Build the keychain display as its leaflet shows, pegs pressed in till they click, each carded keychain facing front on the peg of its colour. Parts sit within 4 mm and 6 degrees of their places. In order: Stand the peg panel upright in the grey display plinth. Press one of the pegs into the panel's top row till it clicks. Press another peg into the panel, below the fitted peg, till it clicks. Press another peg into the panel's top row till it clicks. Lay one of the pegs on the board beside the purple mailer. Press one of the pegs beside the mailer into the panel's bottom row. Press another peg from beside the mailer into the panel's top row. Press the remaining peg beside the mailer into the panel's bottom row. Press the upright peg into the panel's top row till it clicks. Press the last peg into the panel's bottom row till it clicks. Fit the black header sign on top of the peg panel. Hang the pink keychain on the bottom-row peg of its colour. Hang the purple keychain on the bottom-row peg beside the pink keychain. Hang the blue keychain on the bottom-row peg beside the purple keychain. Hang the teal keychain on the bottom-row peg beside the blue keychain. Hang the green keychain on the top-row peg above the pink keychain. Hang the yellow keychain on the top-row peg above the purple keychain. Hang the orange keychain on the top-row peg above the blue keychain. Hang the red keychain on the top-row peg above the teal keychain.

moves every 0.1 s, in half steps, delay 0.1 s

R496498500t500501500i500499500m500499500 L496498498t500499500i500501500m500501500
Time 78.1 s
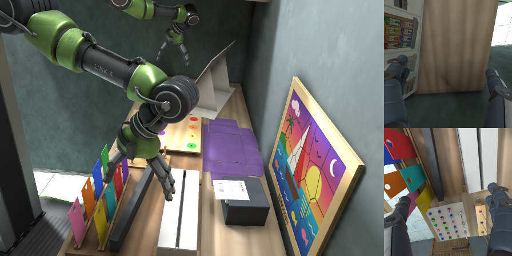C530 R478609373500600500598500479126t500425646i512574647m488574647e418523397 L483609600500600500402500521126t500575645i512426647m488426647e426534556

R508496515501512498500t500509500i500491500m500491500 L493504480501514498500t500491500i500509500m500509500
R525492538502528496500t500512500i500488500m500488500 L485512451505534496500t500488500i500512500m500512500
R543486559503544495500t500511500i500489500m500489500 L481514422507554492500t500489500i500511500m500511500
R550482572506554494500t500510499i500490499m500490499 L480508403509564491500t500489500i500511500m500511500
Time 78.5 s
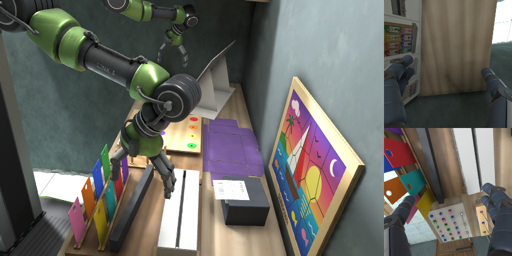C530 R479609375500600500597500474115t500433646i512565647m488565647e419522397 L483610598501600500404500527116t500567646i512434647m488434647e424537554

R550478575507558495500t500511500i500489500m500489500 L487490393507568490500t500489500i500511500m500511500
R549474578507558495500t500511500i500489500m500489500 L498472385505570491500t500489500i500511500m500511500
R546468579507558495500t500512500i500488500m500488500 L518456378499570493500t500489500i500511500m500511500
R545462581509558496500t500504500i500497500m500497500 L540446371494568494500t500499500i500501500m500501500
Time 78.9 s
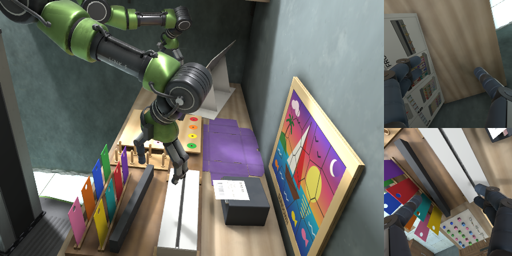C530 R489605388504600502582498443086t500448646i512551647m488551647e423518399 L481609580507600503422503563087t500553646i512449647m488449647e410547541

R540456581510558499500t500516499i500488500m500488500 L560440368488566498500t500490500i500508500m500508500
R538448582512558499500t500502500i500498500m500498500 L574438367487562500500t500497500i500504500m500504500
R533442582511558501500t500516498i500487499m500487499 L581436366486560501500t500496500
R531434582512556502500t500496500i500501500m500501500 L584436366486556501500t500490499i500508500m500508500
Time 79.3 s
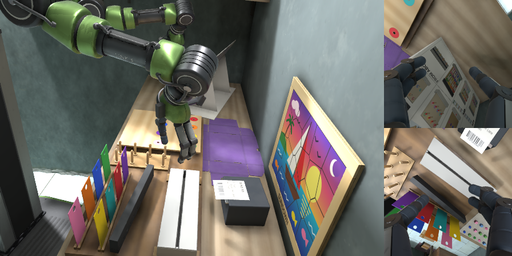C530 R496599401506600505560500420067t500458646i512543647m488543647e422521403 L490600559508600495450508586073t500545646i512455647m488455647e408548534

R529428581514556503500t500496500 L579432366487554500500t500479496i500516498m500516498
R526424582515556506500 L578428365487552500500t500501500i500499500m500499500
R526420582515556506500i500503500m500503500 L573424364488552501500i500494500m500494500
R526418582515556506500 L572420366488550501500
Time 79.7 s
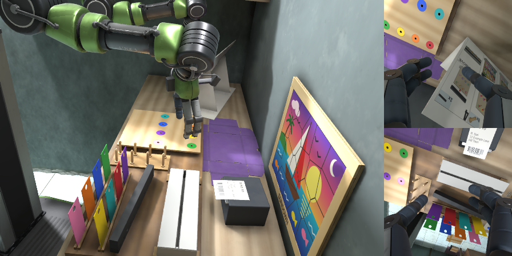C530 R502588414506599510533507406070t500456645i512543647m488543647e419525407 L503589537504599486477514596057t500536645i512462647m488462647e418544529

R527418580515556506500 L571416368490550501500
R527418580517556507500 L574414372487548502500t500502500
R527418580517556507500 L578412376489548503500
R527416580517556507500 L582410381487548502500
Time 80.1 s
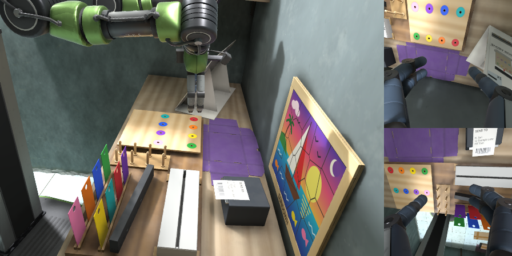C530 R507575427507599516503516401071t500455645i512544647m488544647e417528411 L515577516498598480504520598071t500544646i512456647m488456647e429537522

R527418580517556507500 L588408384488550501500
R528418579517556507500 L588408386487550500500
R521432566515546506500 L572426409489540499500
R512456541 L543452441
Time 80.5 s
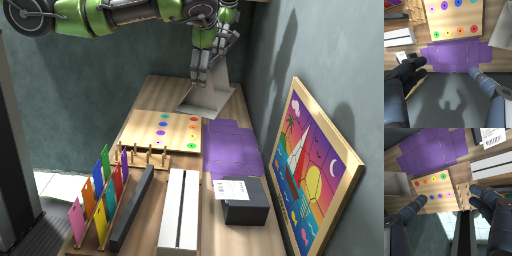C530 R512562440509597522472523407071t500455645i512544647m488544647e416529416 L529563498491597476529526592071t500545646i512456647m488456647e444523514

hold
L502490492499504497500
hold
hold
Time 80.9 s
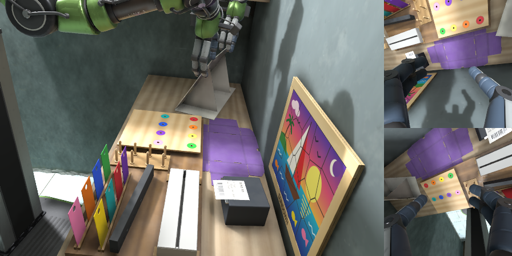C530 R513558444510597524464526410071t500455645i512544647m488544647e416529418 L533558493489596474536528589071t500545646i512456647m488456647e449516511

hold
hold
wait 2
R494496499 L495498502
hold
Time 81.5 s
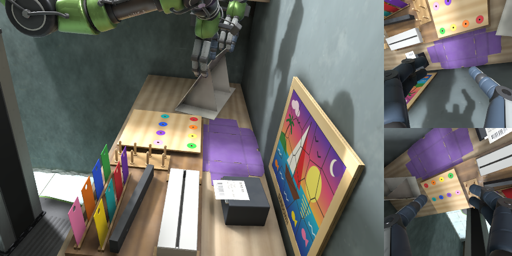C530 R513558443510597524464526410071t500455645i512544647m488544647e416529418 L533558493490596475537527589071t500545646i512456647m488456647e449516511

hold
hold
hold
B500499502
B497491511
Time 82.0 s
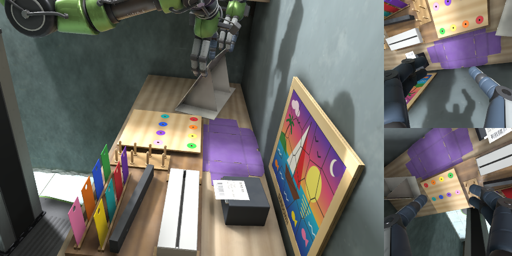C530 R513558443510597524464526410071t500455645i512544647m488544647e416529418 L533558493490596474537527589071t500545646i512456647m488456647e449516511

B493478527
R495498497 L493496496 B489464544
B487452558
B485445567
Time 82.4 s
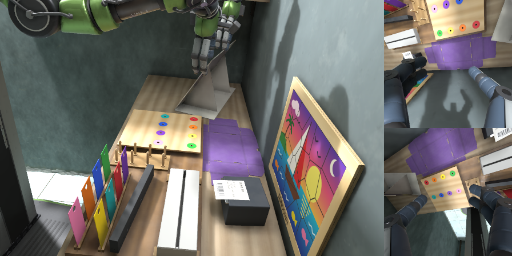C530 R512559449508597524470526408071t500455645i512544647m488544647e416529416 L529559500491596473530528591071t500545646i512456647m488456647e442516511

B484442570
B485445567
B488453558
B491465545
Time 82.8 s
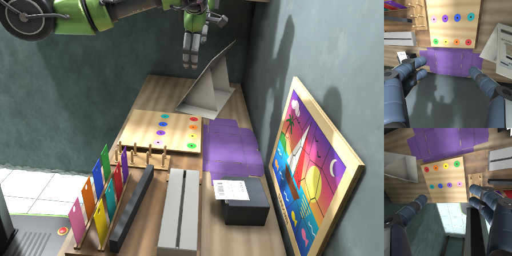C530 R502558458503596526488526404071t500455645i512544647m488544647e417529409 L509558511497596473513527595071t500545646i512456647m488456647e424516507

B494479527
hold
hold
hold
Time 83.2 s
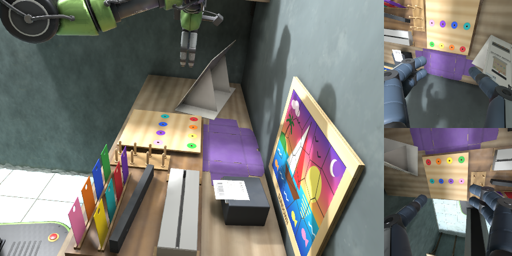C530 R500558463501596526497526404071t500455645i512544647m488544647e418528407 L502558516499596473504527596071t500545646i512456647m488456647e417516505

hold
hold
hold
hold
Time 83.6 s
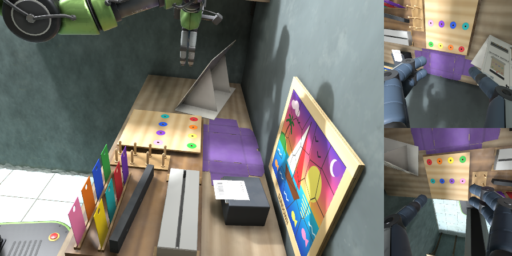C530 R500558465501597526497526403071t500455645i512544647m488544647e418529407 L502559518499596472504528596071t500545646i512456647m488456647e416516505

hold
hold
hold
hold
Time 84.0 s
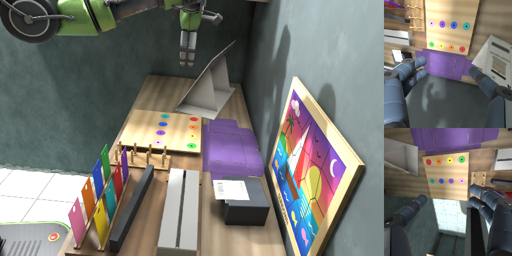C530 R500558464501597526497526404071t500455645i512544647m488544647e418529407 L502558517499596473504527596071t500545646i512456647m488456647e417516505

hold
hold
hold
R496502498 L496502498
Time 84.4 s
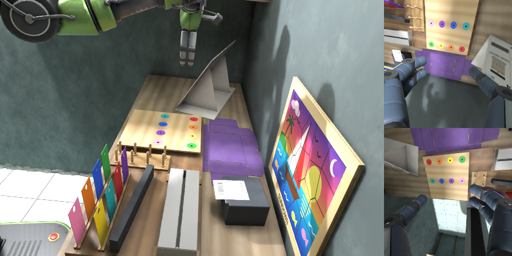C530 R500558464501597526497526403071t500455645i512544647m488544647e418529407 L502558517499596473504528596071t500545646i512456647m488456647e416516505

R498510499e506506501 L496510498e504504500
R498520499e506518501 L498520499e504516500
R498532499e506532501 L498532499e506530501
R498544499e506544501 L498544499e506540501
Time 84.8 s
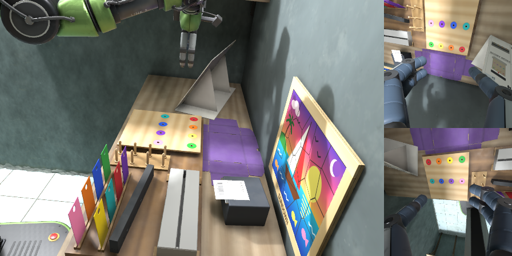C530 R500560464501597526497526404071t500455645i512544647m488544647e418530407 L502560517499596473504527596071t500545646i512456647m488456647e416518505

R498556499e504550500 L496554498e504548500
R496566498e502554501 L496566498e502552501
R496566498e502554501 L496566498e502552501
R496562498e502554501 L496562500e504552502
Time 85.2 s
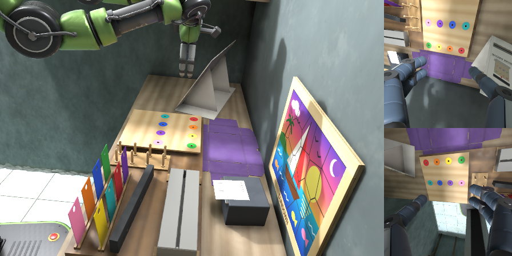C530 R500568464501597526497526404071t500455645i512544647m488544647e418538407 L502568517499596473504527596071t500545646i512456647m488456647e416525505

R496556498e504552500 L496556500e504552500
R498556499e504552500 L496556500e504550500
R498552499e506550501 L498552499e504548500
R498554499e506552501 L498554499e504548500
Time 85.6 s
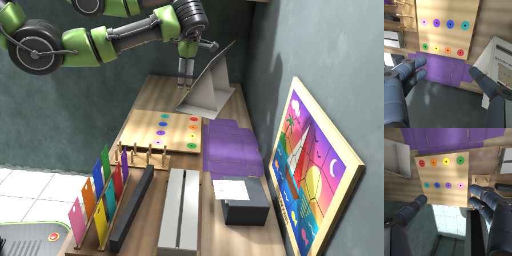C530 R500578464501597526497526404071t500455645i512544647m488544647e417547407 L502578517499596473504527596071t500545646i512456647m488456647e416535505

R498552499e506552501 L498552499e506550501
R496556498e504554500 L496556498e504552500
R496554498e504554500 L496554498e504552500
R496556498e504554500 L496556498e504552500
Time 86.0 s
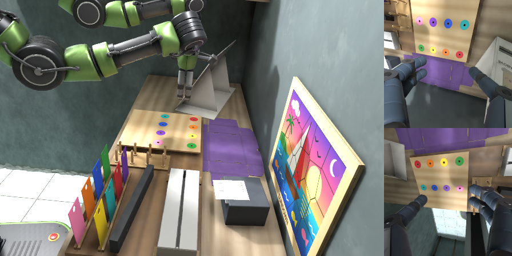C530 R500587464501597526497526404071t500455645i512544647m488544647e418556407 L502587517499596473504527596071t500545646i512456647m488456647e416544505

R497556501e504554502 L496556498e504552500
R497554501e504554500 L498554499e504552500
R498558499e504554502 L498558499e504552500
R498554499e504554500 L497554501e504552500
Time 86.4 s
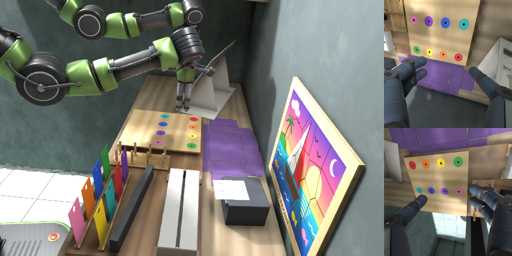C530 R500596464501597526497526404071t500455645i512544647m488544647e418565407 L502596517499596473504527596071t500545646i512456647m488456647e416553505

R496558498e504554500 L496558500e504552500
R496556498e504552500 L496554500e504552500
R496554498e504552500 L496554498e504550500
R498552499e504552500 L498552499e504550500
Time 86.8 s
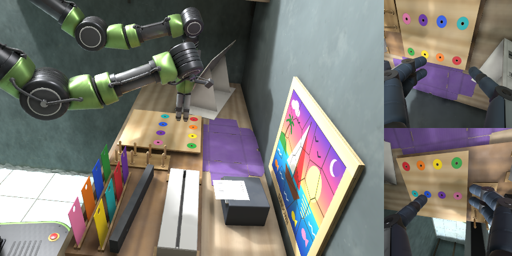C530 R500604464501597526497526404071t500455645i512544647m488544647e417574407 L502604517499596473504527596071t500545646i512456647m488456647e416562505

R498554499e504552500 L498554499e504550500
R498554499e504552500 L498554499e504550500
R498554499e504552500 L498552499e504550500
R498548499e506552501 L498548499e504550500
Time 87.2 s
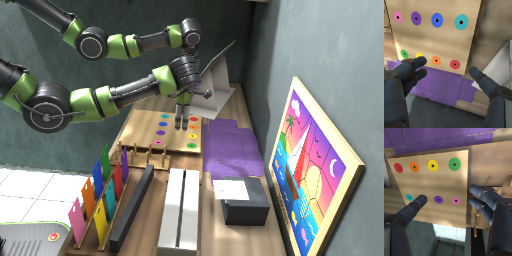C530 R500614464501597526497526404071t500455645i512544647m488544647e418583407 L502614517499596473504527596071t500545646i512456647m488456647e416571505

R498538499e506548501 L496538498e506546501
R498526499e506534501 L496528498e506534501
hold
R496506498
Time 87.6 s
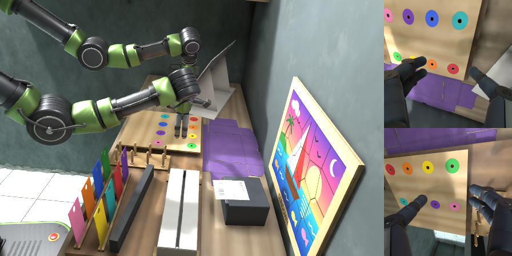C530 R500621464501597526497526404071t500455645i512544647m488544647e418592407 L502621517499596473504527596071t500545646i512456647m488456647e417579505

hold
hold
R500536500 L502534501
R502568501 L505564503
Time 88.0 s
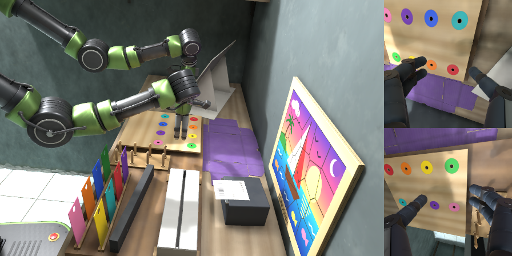C530 R500622464501597526497526404071t500455645i512544647m488544647e418593407 L502622517499596473504527596071t500545646i512456647m488456647e417580505

R502586501 L504582505
R502580501 L503578504
R500560500 L498560499
R497542501 L496542495
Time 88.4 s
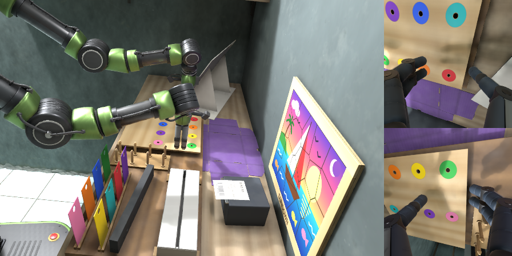C530 R500633464501597526497526404071t500455645i512544647m488544647e417594406 L503633518499596472504528596071t500545646i512456647m488456647e416580505

R496524507 L497524489
R497510514 L497510485
R498504521 L496502478
R500498525 L496500473
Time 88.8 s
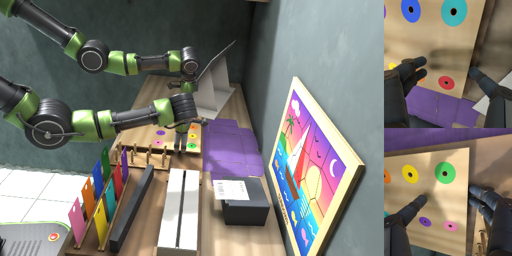C530 R500639465501597526497526404071t500455645i512544647m488544647e417594407 L503638517499596473504528596071t500545646i512456647m488456647e416581505

R499498520 L496500478
R499498515i500496500m500496500
Ri500493500m500493500 Lt500492500
Ri500491500m500491500 Lt500489500
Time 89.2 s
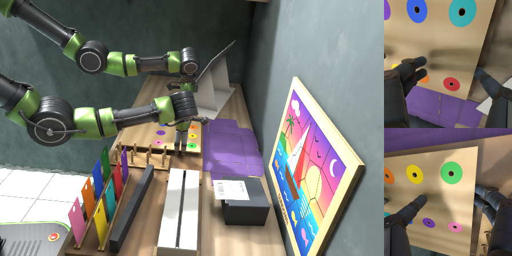C530 R500639468501597525496525403078t500455645i512551646m488551646e417593408 L503638514499596473504527596080t500553645i512456647m488456647e416581504

Ri500489500m500489500 Lt500487500
Ri500488500m500488500 Lt500485500
Ri500486500m500487500 L496500491t500484500
R496492507502500496500i500485500m500485500 L497494489496500498500t500483500
R496484507502500492500i500484500m500484500 L497484489497500494500t500482500
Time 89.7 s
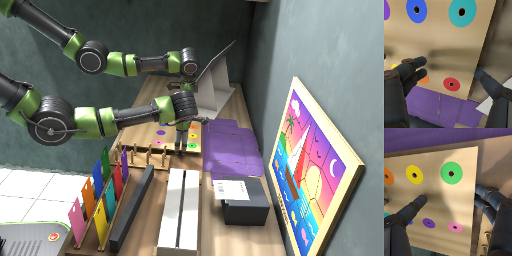C530 R501639468501597525496525403078t500455645i512550646m488550646e417593408 L503638514499596474504526596079t500552645i512456647m488456647e416581504

R493468508501500485500i500484500m500484500 L497470489496502486500t500480500
R493454508502500479500i500483500m500483500 L495456488498502478500t500479500
R493438510503500470500i500482499m500482499 L493442487498502470500t500478500
R493426510502498462500i500481499m500481499 L493430487498500462500t500477499
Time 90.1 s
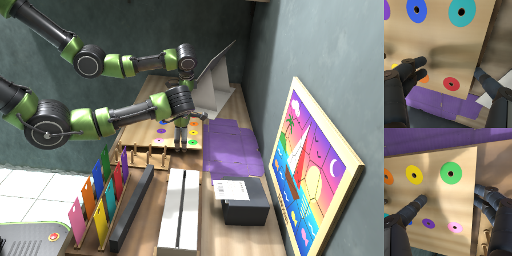C530 R501635467509597524498524403077t500455645i512549646m488549646e415595408 L503634514507596473506526596078t500551645i512456647m488456647e413585504

R493416510500498457500i500480499m500480499 L493420487496502457500t500476499
R492410511501498453500i500480499m500479499 L493414487495502454500t500475499
R492410511502498451500i500479499m500479499 L493414487494502452500t500474499
R493412512502498449500i500478499m500478499 L494414486495502450500t500474498
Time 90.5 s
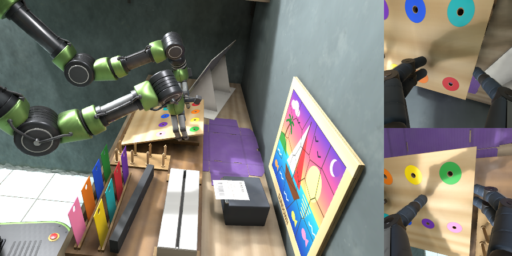C530 R501623467530593523504523403076t500455645i512548646m488548646e408600407 L502622515528592473512524596076t500550645i512456647m488456647e404594503

R493414512502498449500 L495418484495502450500t500474498
R493418512502498449500i500478498m500478498 L496420482495504450500t500474498
R493422512501498448500i500477498m500477498 L496426482495504450500t500473497
R493426512501498448500 L496430482495504450500t500472497
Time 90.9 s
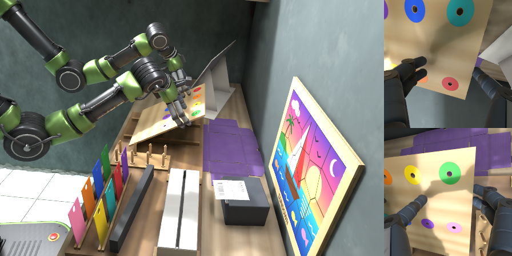C530 R501610467554581522509520403075t500455645i512547646m488547646e401605406 L502609515552581473518521596076t500549645i512456647m488456647e396600503

R492432514501498448500i500476498m500476498 L498436483494504447500t500471497
R492436514502496449500 L498438483494504447500
R495438513502496449500i500475498m500475498 L499442481494504447500t500471497
R495442513501496448500 L499444481496504448500t500470496
